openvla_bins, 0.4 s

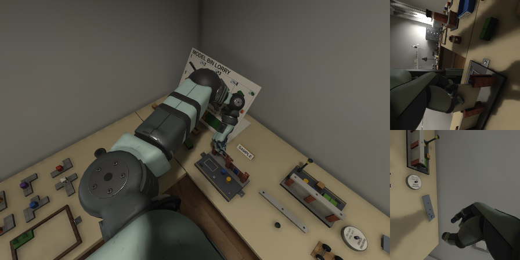R 578 362 302, 44 68 59, 42 -73 54, 15, tips 13 20 105, 13 59 105, 5 36 63, -9 34 55. L 115 83 725, 25 86 44, 82 -43 38, 0, tips 13 -32 104, 20 -45 105, 5 -44 105, -8 -36 47. Base. Head 50 53. Camera 1571, 0 -60 -80

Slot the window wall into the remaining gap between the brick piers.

128 128 128 128 128 128 46 128 128 128 128 128 128 128 128 128 128 128 128 128 142 144 128 128 128 0 128 128 128 128 128 128 128 128 128 128 128 128 128 128 128 128 128
